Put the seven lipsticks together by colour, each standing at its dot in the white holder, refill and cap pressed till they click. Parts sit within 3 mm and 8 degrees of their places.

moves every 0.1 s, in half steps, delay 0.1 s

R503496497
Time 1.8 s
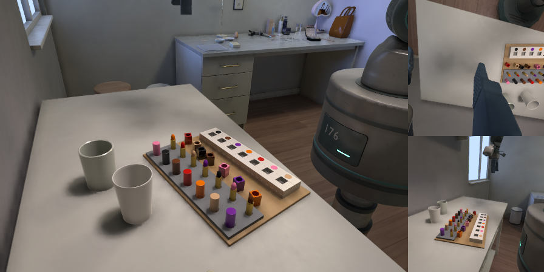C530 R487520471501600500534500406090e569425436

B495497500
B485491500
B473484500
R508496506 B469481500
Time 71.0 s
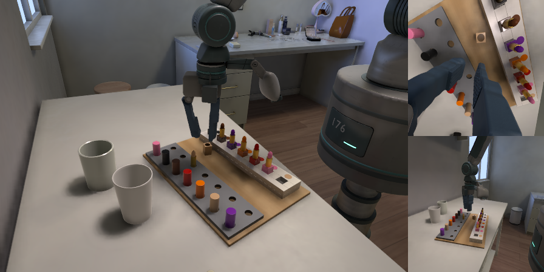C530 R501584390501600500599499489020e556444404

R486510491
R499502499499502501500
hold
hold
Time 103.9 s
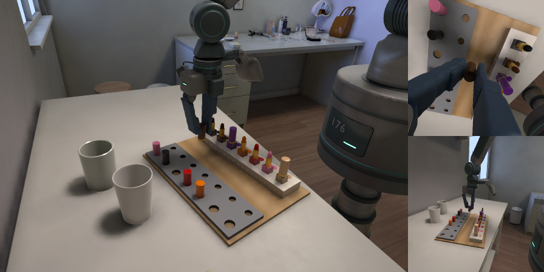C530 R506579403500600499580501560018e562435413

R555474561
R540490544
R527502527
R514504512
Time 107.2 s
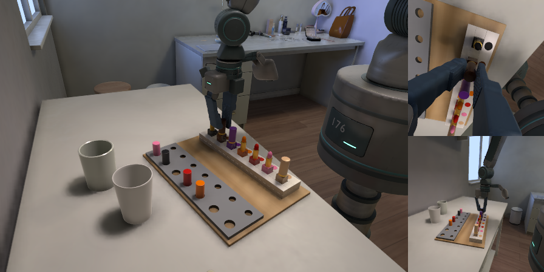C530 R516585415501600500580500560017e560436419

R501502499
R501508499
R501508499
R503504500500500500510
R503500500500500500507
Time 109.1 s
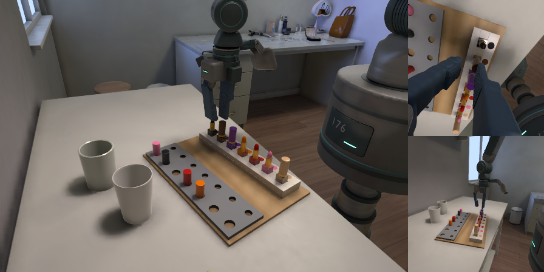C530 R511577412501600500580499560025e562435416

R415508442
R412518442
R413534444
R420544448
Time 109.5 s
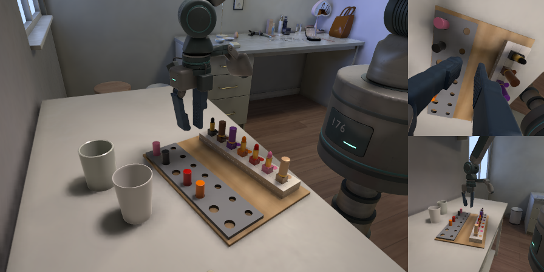C530 R492581399502600500580499559025e552447409

R442540461
R464526476498500504500
R485512489
hold
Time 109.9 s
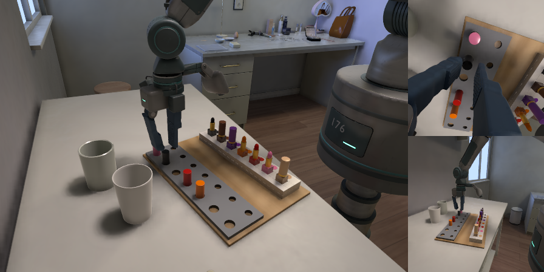C530 R480588392501600500580499560025e546456406

hold
hold
R503506500
R503518500
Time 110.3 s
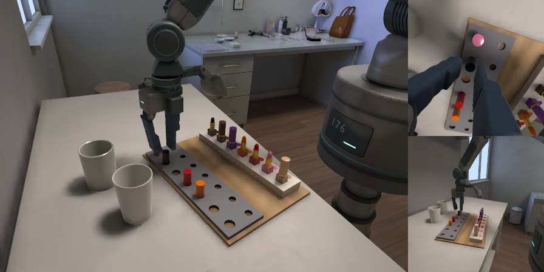C530 R480589392500600499580500560025e546457406

R501526499
R500526500
R501522499
R501516499
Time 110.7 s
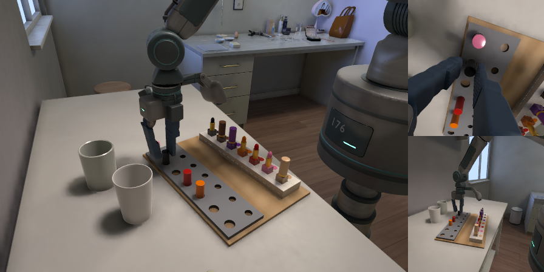C530 R480595392500600500580500560025e544461405

hold
hold
R503498500500500500475
hold
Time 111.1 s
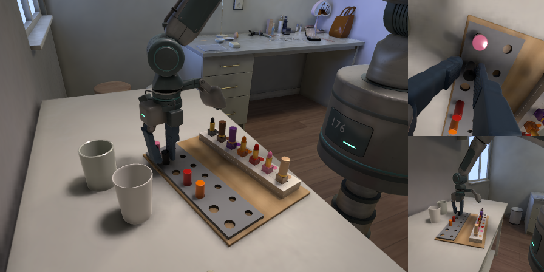C530 R480596392500600499580500560025e543461405

hold
hold
hold
hold
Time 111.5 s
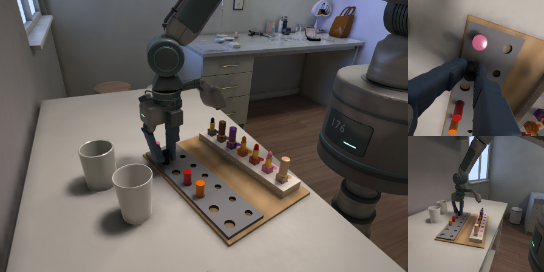C530 R480596392500600499580500560018e543461405

R503476500
R506456503
R519442518
R534444534
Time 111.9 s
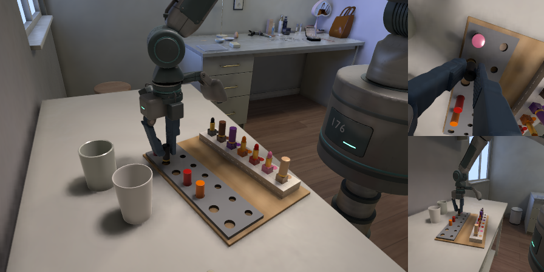C530 R482589393500600499580500560018e546456407

R553450555
R568460571
R576466577
R577468578
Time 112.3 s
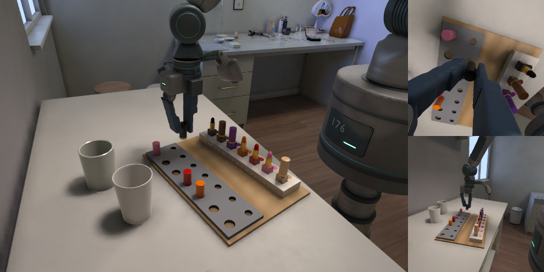C530 R494580407500600499580501560018e555442415

R574468576
R569470570
R553484552
R535496533
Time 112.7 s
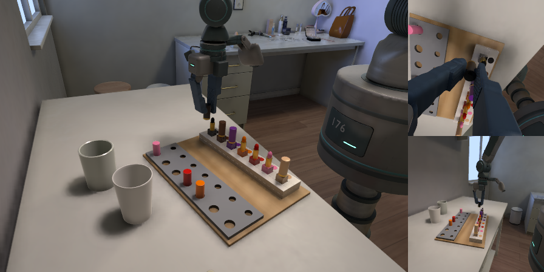C530 R508575421500600499580501560018e563433423

R518502514
hold
hold
hold
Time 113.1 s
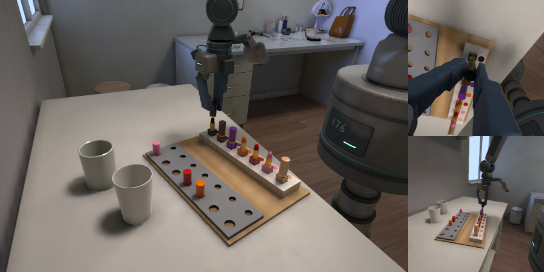C530 R510576423500600499580500560018e564433424

R503506500
R503514500
R501518499
R501520499
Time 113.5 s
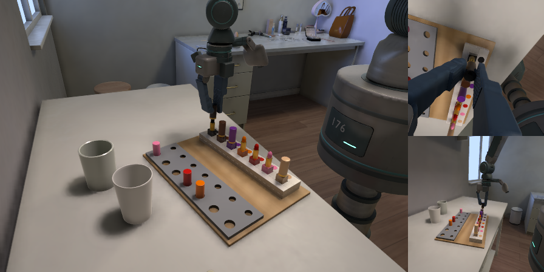C530 R510578423500600499580500560018e562434424

R503522500
R503522500
R501524499
R503524497
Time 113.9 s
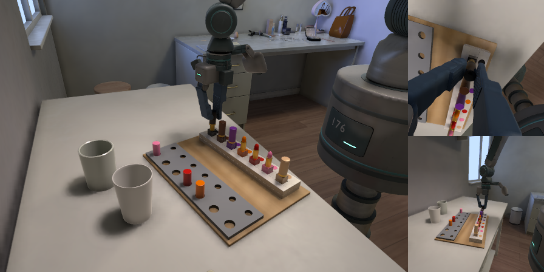C530 R510584423500600499580500559018e559438424

R503522497
R503522500
R503522500
R503530500501500499500
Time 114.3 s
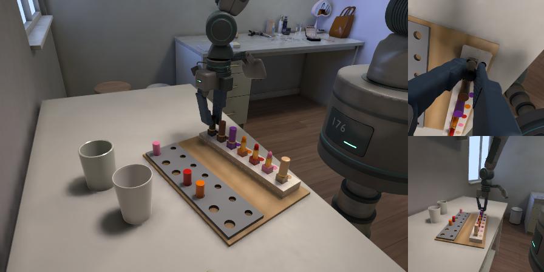C530 R510587423499600499580501560018e557440424

R503536500
R503538500
hold
R503536500
R504514499
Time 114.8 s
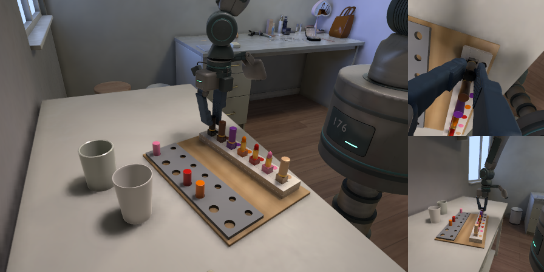C530 R510587423499600499580501560017e556440424

R504494499
R503486500
R504484502
hold
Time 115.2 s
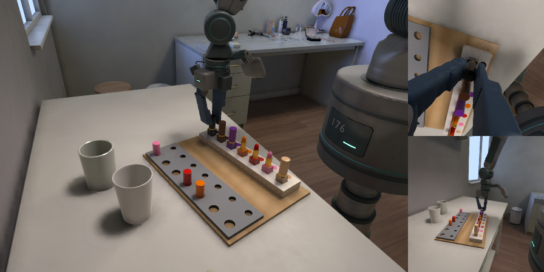C530 R510585423501600500580499560017e558439424

hold
hold
R501502499
R500508497
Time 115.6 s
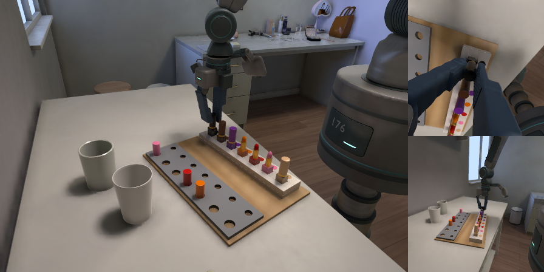C530 R510585423501600500580500560017e558438424

R500508497
R501502499500500500510
R503498500500500500507
hold
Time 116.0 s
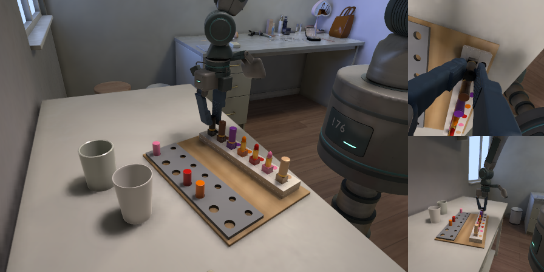C530 R510587423501600500580499560020e557439424

hold
hold
hold
R503476500
R504456502
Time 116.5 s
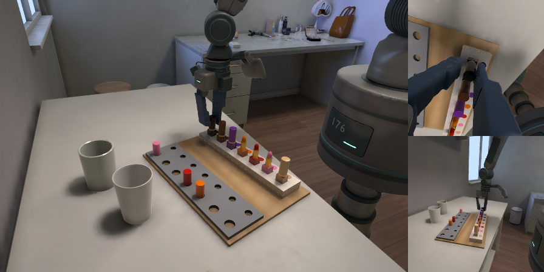C530 R510585423501600500580499560025e558438424

R506452500
R500464497
R482480486500500500500
R461492476
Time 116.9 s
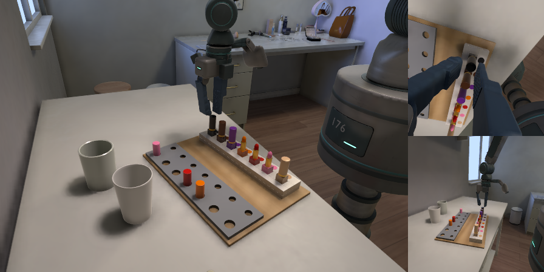C530 R509578423501600500580500560025e562434423

R438498462
R419498450
R410508446
R409518445
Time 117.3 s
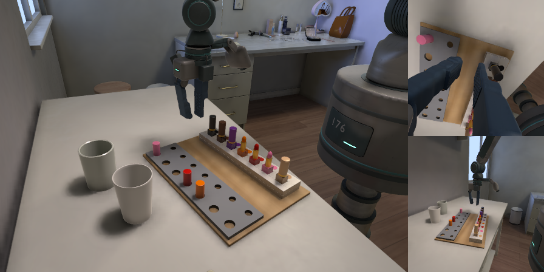C530 R492578413501600500580499560025e555442418

R413534447
R420544451
R441542465
R463528477
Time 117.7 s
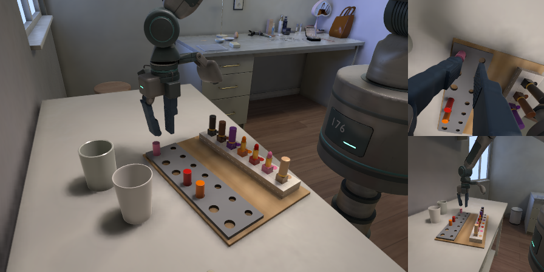C530 R475587403502600500580498560025e544458412

R485510489
hold
hold
hold
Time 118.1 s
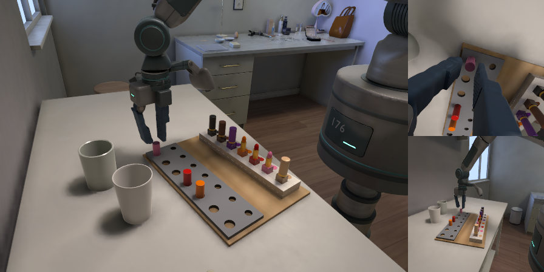C530 R473588402501600500580499560025e543460412

R500508500
R501518499
R501526499
R501528499
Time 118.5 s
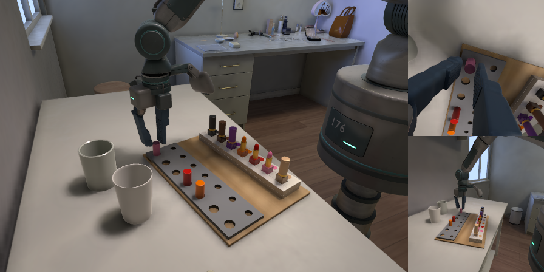C530 R473592402501600500580500560025e542462411

R501524499
R501514499
R501506499
hold
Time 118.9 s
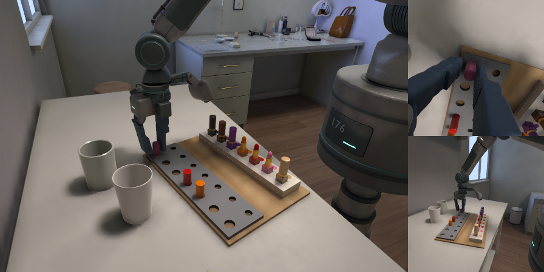C530 R473596401501600500580499560025e540465411

hold
R503496500501500501475
hold
hold
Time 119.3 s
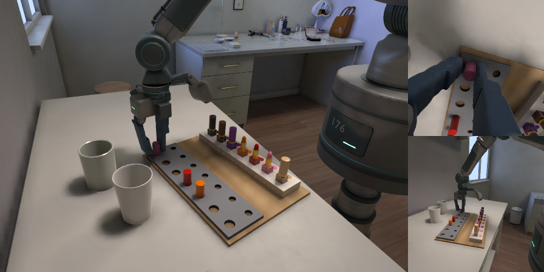C530 R473596402500600500580500560018e540465411

hold
hold
hold
R503488500
R504476499
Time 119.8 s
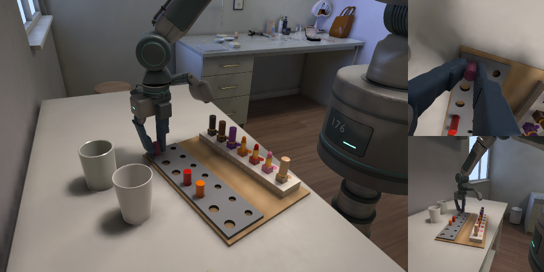C530 R473596402500600500580500560018e541464411

R510466496
R520466492
R546466485
R573468476
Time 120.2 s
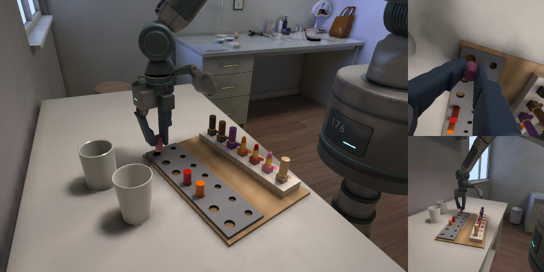C530 R477589400500600500580500560018e545457410

R593466472
R602466469499500499500
R605468466
R605468466
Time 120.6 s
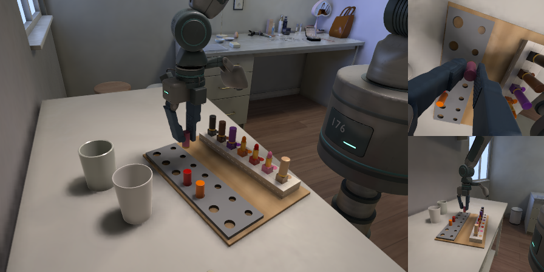C530 R498583394499600500580501559018e556443407

R605468466
R606468468
R606470468
R605470466
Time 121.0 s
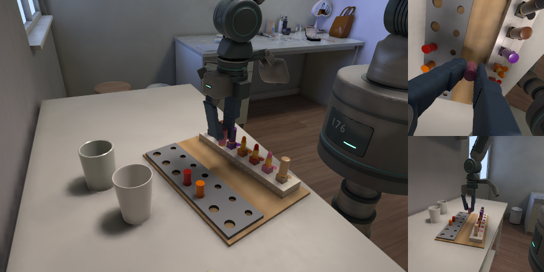C530 R520576387499600500580501559018e569431403

R601478468
R593488472
R570502479
R544512486
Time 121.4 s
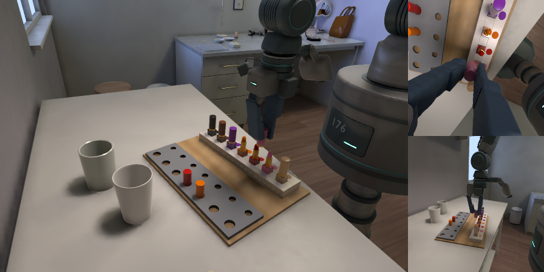C530 R539574381499600500580500559018e579425400

R520510495
hold
hold
hold
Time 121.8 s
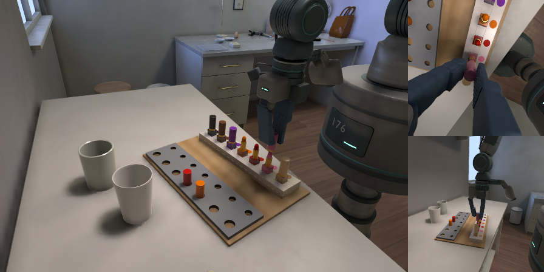C530 R542575380500600500580500559018e579425399

hold
R503506500
R503516500
R501520501
R500520500
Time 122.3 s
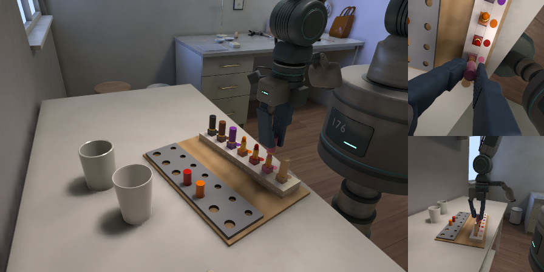C530 R542578380500600500580500559018e577427397

R501522501
R501524501
R501524501
R501524501
